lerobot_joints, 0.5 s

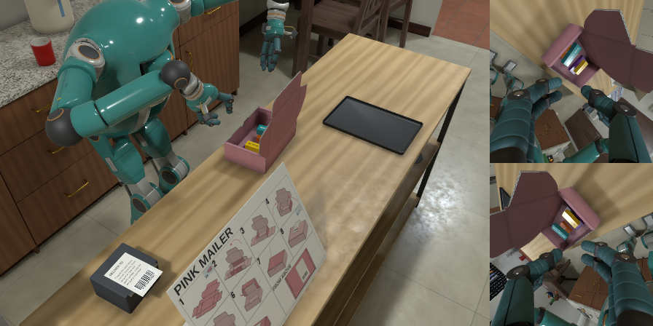R joints 83 77 -39 109 -71 74 8, 497 -155 211, 19 57 -80, -65 -54 -53, 28, tips 0 -22 145, 12 23 146, -12 22 146. L joints 90 80 -50 110 -66 67 6, 497 147 213, 19 -58 -79, 65 -53 55, 28, tips 0 23 146, 12 -22 147, -12 -22 146. Torso joints 434. Base. Camera 1074 -1046 995, -36 64 -68, 87 49 0
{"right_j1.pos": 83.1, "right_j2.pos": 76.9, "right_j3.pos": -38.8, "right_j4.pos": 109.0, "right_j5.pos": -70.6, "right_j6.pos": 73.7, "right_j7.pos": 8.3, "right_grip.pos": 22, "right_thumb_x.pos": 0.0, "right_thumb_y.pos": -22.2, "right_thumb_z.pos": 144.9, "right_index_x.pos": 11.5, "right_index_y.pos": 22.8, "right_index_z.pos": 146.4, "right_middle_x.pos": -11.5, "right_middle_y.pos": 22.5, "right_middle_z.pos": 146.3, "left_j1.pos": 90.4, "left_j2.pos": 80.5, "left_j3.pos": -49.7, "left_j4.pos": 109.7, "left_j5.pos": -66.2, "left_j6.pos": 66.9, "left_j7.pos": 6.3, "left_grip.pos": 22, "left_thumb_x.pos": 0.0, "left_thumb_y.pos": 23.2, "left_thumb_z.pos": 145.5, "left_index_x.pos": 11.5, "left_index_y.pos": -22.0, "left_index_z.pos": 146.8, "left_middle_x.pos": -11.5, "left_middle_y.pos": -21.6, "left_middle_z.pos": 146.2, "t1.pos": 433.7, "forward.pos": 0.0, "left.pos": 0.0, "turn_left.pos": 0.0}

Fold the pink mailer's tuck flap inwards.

{"right_j1.pos": 77.7, "right_j2.pos": 70.2, "right_j3.pos": -35.2, "right_j4.pos": 90.4, "right_j5.pos": -56.2, "right_j6.pos": 66.4, "right_j7.pos": 15.5, "right_grip.pos": 22, "right_thumb_x.pos": 0.0, "right_thumb_y.pos": -23.2, "right_thumb_z.pos": 146.0, "right_index_x.pos": 11.5, "right_index_y.pos": 22.1, "right_index_z.pos": 146.7, "right_middle_x.pos": -11.5, "right_middle_y.pos": 21.8, "right_middle_z.pos": 146.7, "left_j1.pos": 84.0, "left_j2.pos": 74.4, "left_j3.pos": -47.4, "left_j4.pos": 91.7, "left_j5.pos": -47.9, "left_j6.pos": 58.8, "left_j7.pos": 11.3, "left_grip.pos": 22, "left_thumb_x.pos": 0.0, "left_thumb_y.pos": 23.3, "left_thumb_z.pos": 144.8, "left_index_x.pos": 11.5, "left_index_y.pos": -22.5, "left_index_z.pos": 146.3, "left_middle_x.pos": -11.5, "left_middle_y.pos": -22.0, "left_middle_z.pos": 146.3, "t1.pos": 434.7, "forward.pos": 0.1, "left.pos": 0.2, "turn_left.pos": 0.0}
